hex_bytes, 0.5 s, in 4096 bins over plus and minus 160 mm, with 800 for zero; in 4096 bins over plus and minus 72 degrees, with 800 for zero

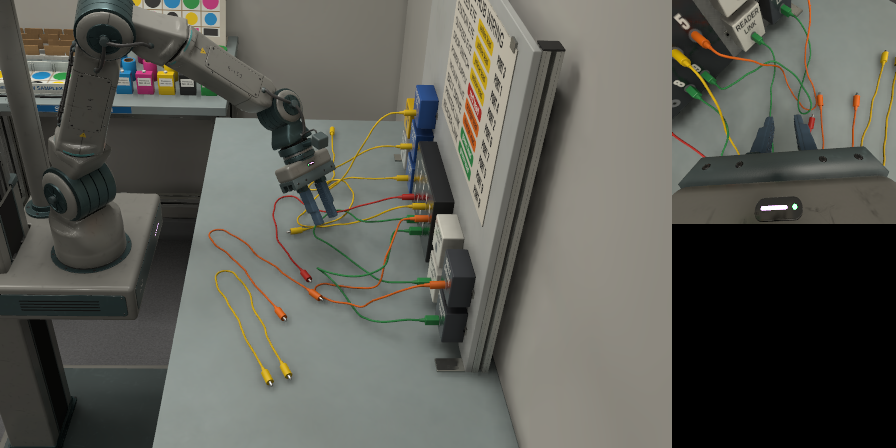R 15 846 1188, 42 82 -39, -68 0 -74, 28. Base. Camera 968, 3 59 81, 100 -4 0

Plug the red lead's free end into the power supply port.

6A6A5AA85729801933BE4800800800
